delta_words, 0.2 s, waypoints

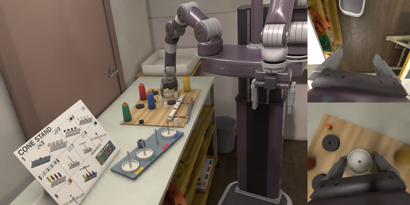R -3 769 1802, -12 87 48, 97 -1 25, 83. L 316 448 833, 0 100 0, 85 0 -53, 94. Base. Camera 795, -6 42 91, 99 13 0

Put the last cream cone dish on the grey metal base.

R left 1 up 1 close 3 L right 0 B500500500
